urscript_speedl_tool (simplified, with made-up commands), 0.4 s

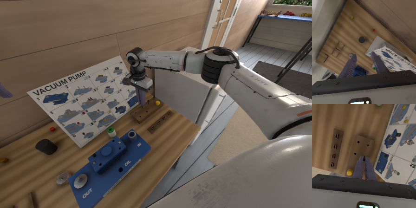R -80 454 451, 0 100 0, -82 0 57, 8. L -454 223 226, 0 100 0, -1 0 100, 54. Base. Camera 1310, 0 72 70, 100 0 0

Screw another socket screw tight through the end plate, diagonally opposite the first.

right: speedl(in_tool([0.038, -0.019, -0.141, 0.01, -0.01, -0.30]), a=5)
right: rq_move(254)
left: speedl(in_tool([0.000, 0.000, 0.000, 0.00, 0.00, 0.00]), a=5)
left: rq_move(146)
set_base([0.000, 0.000, 0.000])
